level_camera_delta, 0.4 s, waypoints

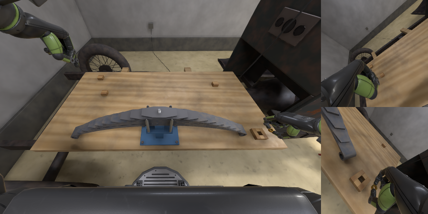R 493 445 213, 0 100 0, -33 -1 94, 5, tips 18 32 106, 19 60 108, 6 44 64, -10 42 57, -22 41 52. L -277 186 317, 0 100 0, 1 0 -100, 0, tips 29 -51 85, 17 -55 127, 6 -44 80, -10 -40 74, -24 -39 70. Base. Head 0 52. Camera 467, 0 79 62, 100 0 0

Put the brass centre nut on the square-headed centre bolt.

R500493501500500500495t499502498i500496498m500500501r500500500l501499500 L500500500t492507495i500506498m500500495r500500492l501500491
